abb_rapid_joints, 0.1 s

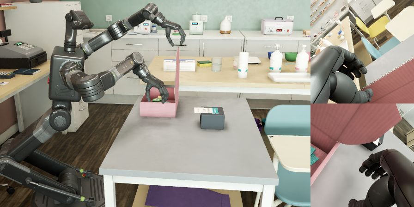R joints 114 79 -89 125 67 -86 66, 456 -359 122, 0 0 -100, 94 -34 0, 56, tips 15 11 124, 21 82 125, 4 82 125, -13 83 122, -27 85 109. L joints 130 -7 -82 47 79 -73 39, 620 -138 360, 23 -8 -97, -91 33 -24, 30, tips 15 -25 124, 21 -69 125, 4 -70 125, -12 -70 122, -27 -72 109. Torso joints 185. Base. Camera 107 -1921 651, 20 92 -32, 98 -22 -1
T_ROB_R: MoveAbsJ [113.6,78.8,-88.8,125.2,67.4,-85.6,65.6], vmax, fine, tool0;
T_ROB_R: g_MoveTo 55.8;
T_ROB_R: Set_thumb [14.7,11.2,124.4];
T_ROB_R: Set_index [20.9,81.8,125.4];
T_ROB_R: Set_middle [3.7,82.2,125.4];
T_ROB_R: Set_ring [-12.8,82.8,121.7];
T_ROB_R: Set_little [-27.3,85.0,109.2];
T_ROB_L: MoveAbsJ [129.7,-7.4,-82.0,46.9,78.8,-72.5,39.3], vmax, fine, tool0;
T_ROB_L: g_MoveTo 29.7;
T_ROB_L: Set_thumb [15.1,-24.8,123.9];
T_ROB_L: Set_index [20.7,-69.2,125.0];
T_ROB_L: Set_middle [3.9,-69.6,125.3];
T_ROB_L: Set_ring [-12.4,-70.2,121.7];
T_ROB_L: Set_little [-27.4,-72.4,109.2];
Set_torso [185.4];
Set_base [0.0,0.0,0.0];

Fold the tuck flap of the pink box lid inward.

T_ROB_R: MoveAbsJ [113.7,78.6,-88.8,125.3,67.4,-85.8,65.7], vmax, fine, tool0;
T_ROB_R: g_MoveTo 56.2;
T_ROB_R: Set_thumb [14.8,10.6,124.4];
T_ROB_R: Set_index [20.9,82.0,125.4];
T_ROB_R: Set_middle [3.7,81.8,125.3];
T_ROB_R: Set_ring [-12.8,82.9,121.7];
T_ROB_L: MoveAbsJ [130.4,-8.5,-83.4,45.0,79.8,-71.0,38.9], vmax, fine, tool0;
T_ROB_L: g_MoveTo 30.0;
T_ROB_L: Set_thumb [15.2,-24.5,123.9];
T_ROB_L: Set_index [20.7,-68.5,124.9];
T_ROB_L: Set_middle [3.9,-69.7,125.3];
T_ROB_L: Set_ring [-12.5,-70.6,121.7];
T_ROB_L: Set_little [-27.3,-72.5,109.2];
